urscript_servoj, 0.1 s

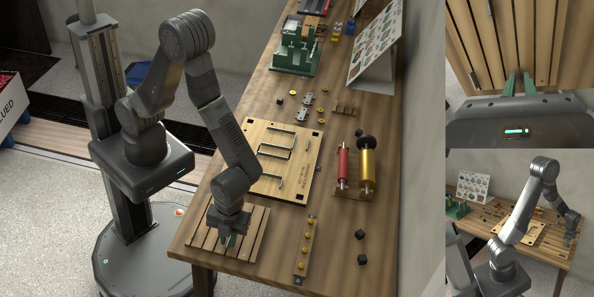R joints -3 42 96 0 42 -118, 518 -42 18, 0 0 -100, 86 51 0, 18. Torso joints 474. Base. Camera 1048 -541 1039, -55 49 -68, 67 74 0
servoj([-0.0501, 0.7319, 1.6751, 0.0026, 0.7329, -2.0531])
rq_move(214)
set_torso([0.474])
set_base([0.000, 0.000, 0.0000])

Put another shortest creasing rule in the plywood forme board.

servoj([-0.0514, 0.7337, 1.6740, 0.0027, 0.7329, -2.0518])
rq_move(255)
